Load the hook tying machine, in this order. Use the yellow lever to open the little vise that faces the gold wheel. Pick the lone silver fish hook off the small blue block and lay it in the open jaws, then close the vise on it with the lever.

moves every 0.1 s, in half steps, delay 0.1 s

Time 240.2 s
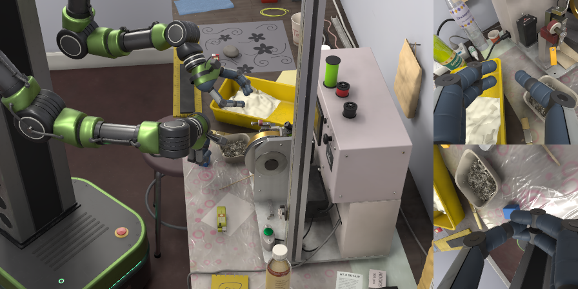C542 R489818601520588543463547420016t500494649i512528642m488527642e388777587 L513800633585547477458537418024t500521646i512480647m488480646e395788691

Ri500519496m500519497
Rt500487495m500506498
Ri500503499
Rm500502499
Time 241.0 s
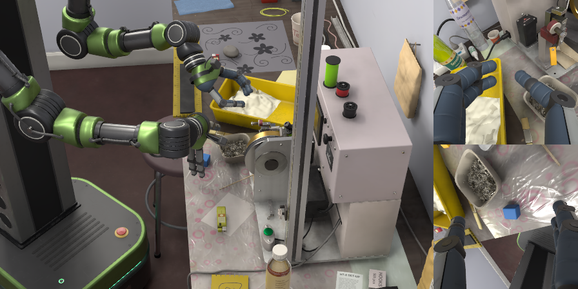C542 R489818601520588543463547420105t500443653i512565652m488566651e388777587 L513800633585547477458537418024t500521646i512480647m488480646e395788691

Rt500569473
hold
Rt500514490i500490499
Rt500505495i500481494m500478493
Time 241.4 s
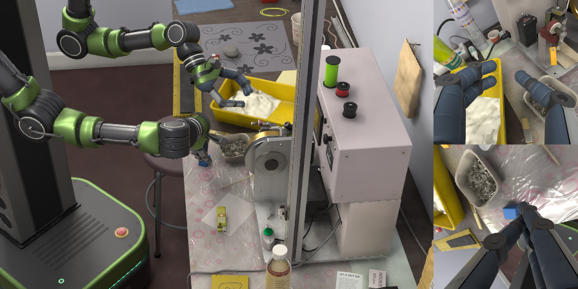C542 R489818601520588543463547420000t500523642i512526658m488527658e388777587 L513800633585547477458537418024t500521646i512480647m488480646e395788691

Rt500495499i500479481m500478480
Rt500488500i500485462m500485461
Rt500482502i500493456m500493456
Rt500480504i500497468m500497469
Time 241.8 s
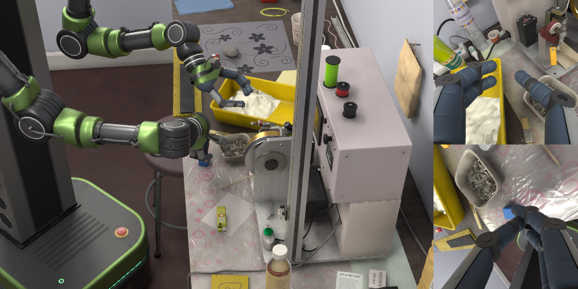C542 R489818601520588543463547420000t500521640i512513644m488512643e388777587 L513800633585547477458537418024t500521646i512480647m488480646e395788691

Ri500499481m500499481
Rt500477513i500500490m500500490
Rt500481513i500502492m500502492
Rt500479515i500501493m500502493
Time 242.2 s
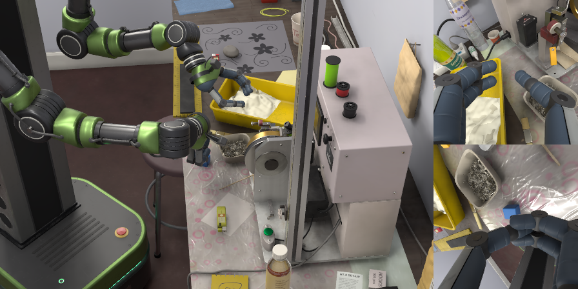C542 R489818601520588543463547420000t500524627i512513620m488513620e388777587 L513800633585547477458537418024t500521646i512480647m488480646e395788691

Rt500484516i500497503m500497503
Rt500496513i500494522m500494522
Rt500508505i500497533m500502533
Rt500514496i500503529m500502529
Rt500516490i500505516m500505517
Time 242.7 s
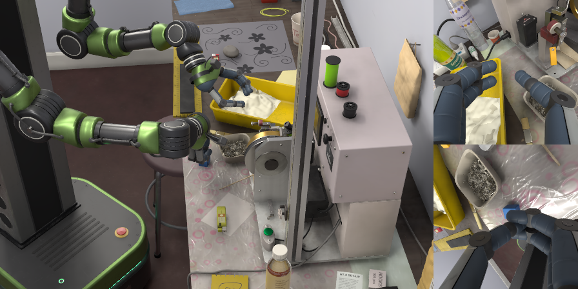C542 R489818601520588543463547420000t500518640i512508639m488508639e388777587 L513800633585547477458537418024t500521646i512480647m488480646e395788691

Ri500507507m500511508
Rt500515488m500503502
hold
Rt500513489i500503502m500503502
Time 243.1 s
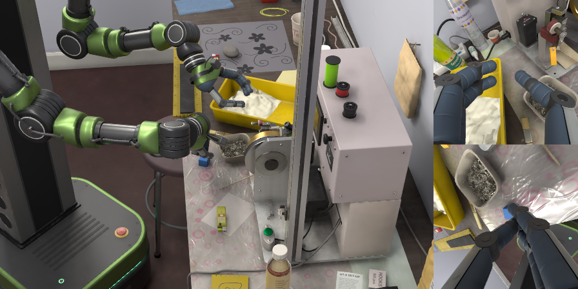C542 R489818601520588543463547420000t500519642i512511655m488512655e388777587 L513800633585547477458537418024t500521646i512480647m488480646e395788691

Rt500497499i500513502m500515502
Rt500469509i500537500m500535500
Rt500437510i500553496m500560493
Rt500411502i500558493m500562491
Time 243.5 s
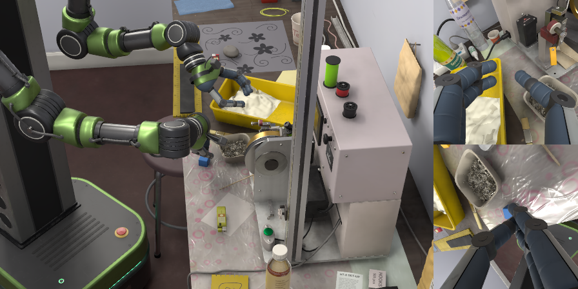C542 R489818601520588543463547420000t500515642i512513656m488514656e388777587 L513800633585547477458537418024t500521646i512480647m488480646e395788691

Rt500436496i500539490m500535491
Rt500465493i500521492m500513494
Rt500483494i500510496m500508496
Rt500491497i500506497m500507497
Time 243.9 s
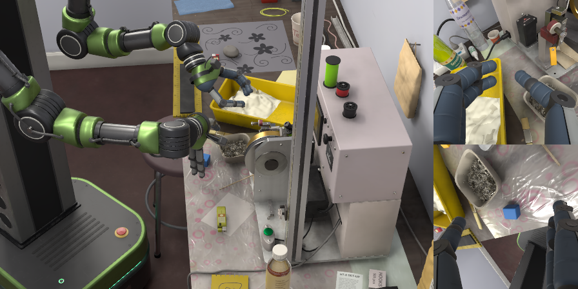C542 R489818601520588543463547420122t500432647i512573649m488569651e388777587 L513800633585547477458537418024t500521646i512480647m488480646e395788691

R496502500496498502500t500495498i500503499
R494508500484492506500t500499500m500501499
R492514500472486509500m500501499
R492514498462484511500
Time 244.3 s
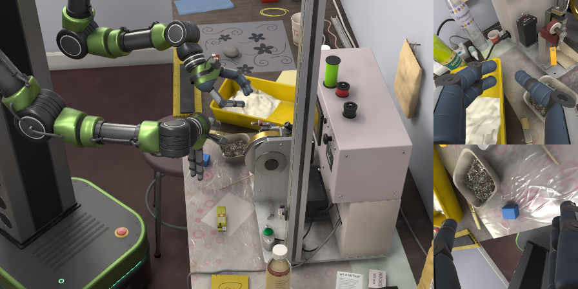C542 R488818600518590540463544418126t500423644i512579646m488573649e388777587 L513800633585547477458537418024t500521646i512480647m488480646e395788691

R492512494460484513500m500505497
R494508490458486513500m500506496
R496504486458488511500t500501500i500499499m500506496
R500498484456488511500t500501501m500506496
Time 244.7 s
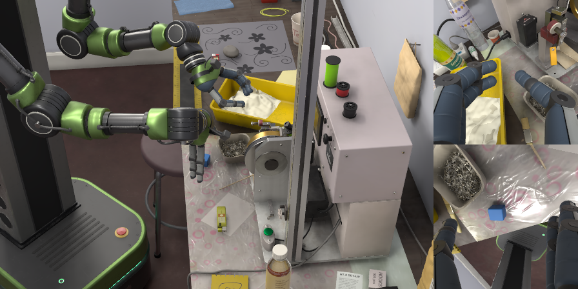C542 R487821599509597521469522408126t500424645i512578646m488569651e392775589 L513800633585547477458537418024t500521646i512480647m488480646e395788691

R502492482456490509500m500506496
R506486482454490509500i500498500m500506496
R510480484456492505500m500505496
R516474492458492503500m500505496
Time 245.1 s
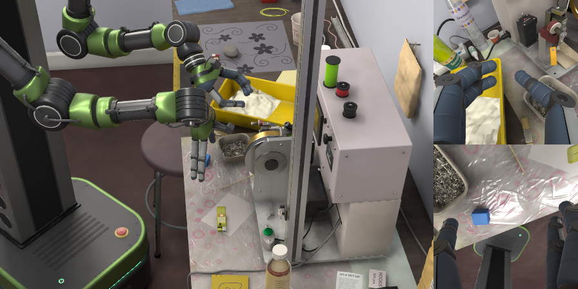C542 R488821595503600495475496403126t500424646i512576646m488569650e396772593 L513800633585547477458537418024t500521646i512480647m488480646e395788691

R516480500462492501500m500501498
R514502504474490499500m500503498
R506526504488490500500
R502538502
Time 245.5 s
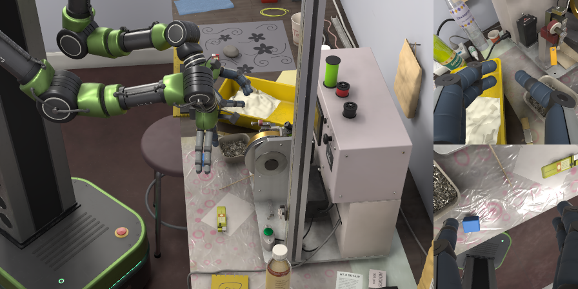C542 R491818594503596473480474406126t500425646i512574646m488572648e400770597 L513800633585547477458537418024t500521646i512480647m488480646e395788691

R500536502
R498530500
R498524500500500498500
hold
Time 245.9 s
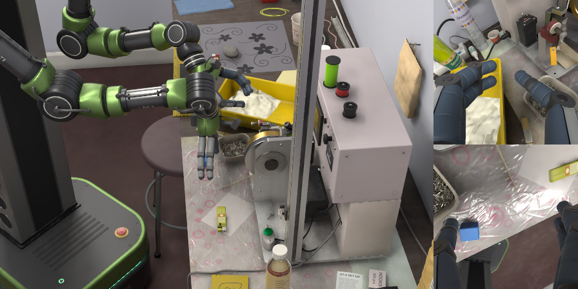C542 R491824594503596472482473405126t500425646i512574646m488574647e400770597 L513800633585547477458537418024t500521646i512480647m488480646e395788691

hold
hold
R496508500
R498516500
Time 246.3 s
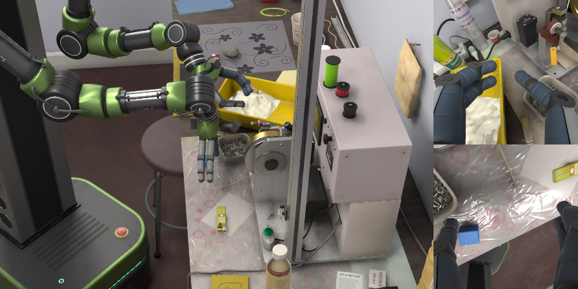C542 R491826594504596472482473405126t500425646i512574646m488574647e400770597 L513800633585547477458537418024t500521646i512480647m488480646e395788691

R496520500
R498518500
R498514500
R498510500
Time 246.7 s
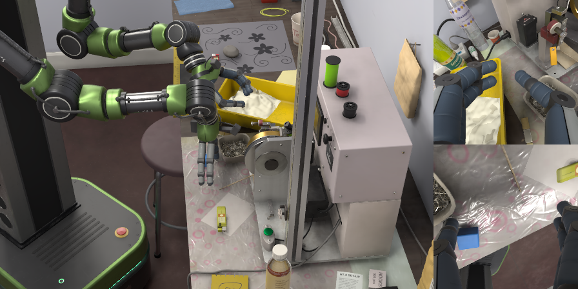C542 R491829594504596472482473405126t500425646i512574646m488574647e399770597 L513800633585547477458537418024t500521646i512480647m488480646e395788691

R498506500
hold
hold
hold
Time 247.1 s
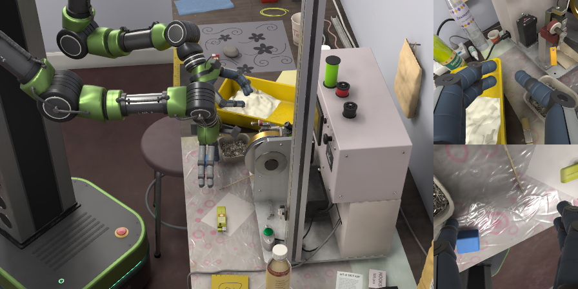C542 R491831594504596472482473405126t500425646i512574646m488574647e400770597 L513800633585547477458537418024t500521646i512480647m488480646e395788691

R496500498500504500500
R492500494500508500500
R490500490500512500500
R488502488500514500500
R488500486500518500500t500501500
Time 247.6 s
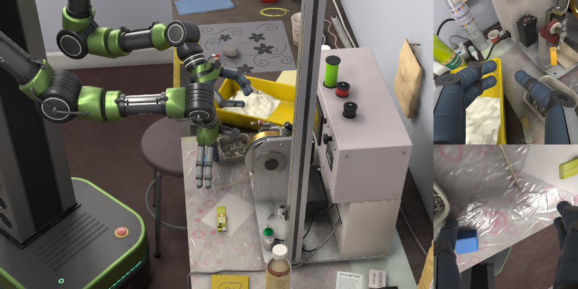C542 R490831593502596472478474406126t500424646i512574646m488574647e399770597 L513800633585547477458537418024t500521646i512480647m488480646e395788691

R488500486502518500500
R490500490500514500500
Rt500501500
hold
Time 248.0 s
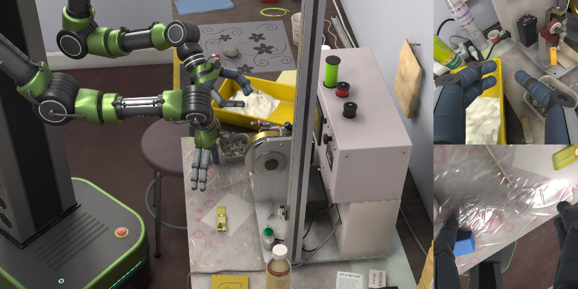C542 R489831592500596473469474408126t500425645i512574646m488574647e397772596 L513800633585547477458537418024t500521646i512480647m488480646e395788691

hold
hold
R494500498500504500500
R492500496500510502500
R488500494502516502500
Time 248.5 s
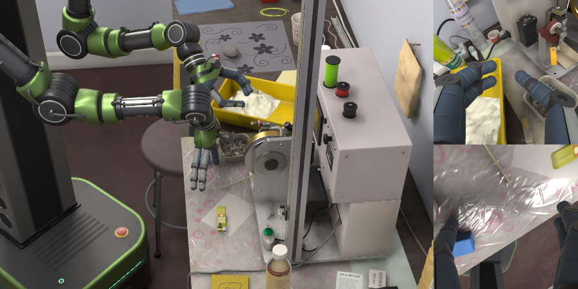C542 R489831592500596473468474409126t500425645i512574646m488574647e397772596 L513800633585547477458537418024t500521646i512480647m488480646e395788691

R486500492502522502500
R482500492502526502500
R480500492500528502500
R478500495500532504500t500500501
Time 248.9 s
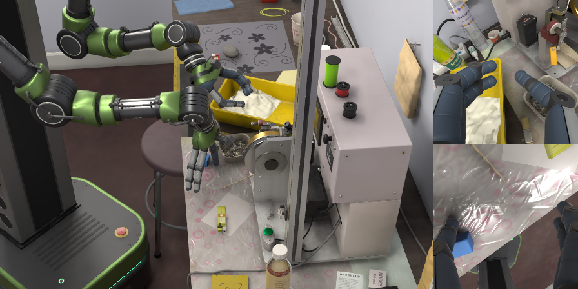C542 R487831590496597475458475413126t500425645i512574646m488574647e395773596 L513800633585547477458537418024t500521646i512480647m488480646e395788691

R476500495500534504500
R474500497502538504500
R472500497502538504500t500501500
R470500499500540504500
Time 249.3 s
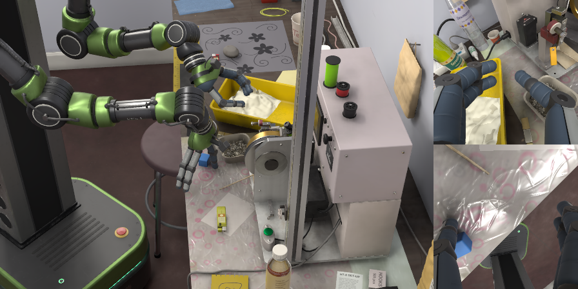C542 R483831590489597477442475422126t500424646i512574646m488574647e393775596 L513800633585547477458537418024t500521646i512480647m488480646e395788691

R468500501500542504500
R468498503500542504500
R468498505500542504500
R470498507500540504500
